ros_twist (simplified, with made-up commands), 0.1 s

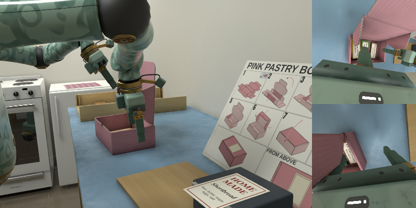R 469 -136 81, 15 14 -98, -23 -96 -17, 110. L 495 84 186, 43 -35 -83, -23 -93 28, 0. Base. Camera 122 -868 317, 49 85 -20, 86 -50 -4

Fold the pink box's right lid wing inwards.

right_twist: {linear: {x: 0.000, y: 0.000, z: 0.000}, angular: {x: 0.00, y: 0.00, z: 0.00}}
right_gripper: {position: 0.110}
left_twist: {linear: {x: -0.002, y: 0.004, z: 0.006}, angular: {x: -0.06, y: 0.04, z: -0.05}}
left_gripper: {position: 0.000}
cmd_vel: {linear: {x: 0.000, y: 0.000}, angular: {z: 0.00}}
